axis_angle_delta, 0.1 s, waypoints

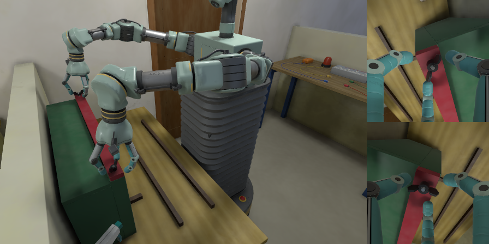R 649 -283 327, 15 -2 -99, -96 22 -15, 54, tips 0 -37 146, 30 18 146, -29 17 146. L 654 283 326, 14 2 -99, 97 20 14, 57, tips 0 38 146, 29 -17 147, -33 -19 146. Base. Camera 729 764 764, -44 -71 -55, -85 53 0

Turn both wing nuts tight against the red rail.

right position: -0.6 -0.3 -0.2; rotation: -0.13 -0.45 0.88 8.6; gripper: 6.2; thumb: 0.0 -0.3 0.0; index: 0.4 0.2 0.0; middle: -0.4 0.2 0.0
left position: -0.6 0.4 -0.2; rotation: 0.08 -0.47 -0.88 8.8; gripper: 6.3; thumb: 0.0 0.2 0.0; index: 0.4 -0.2 0.0; middle: -0.2 -0.1 0.1
base: 0.0 0.0 0.0
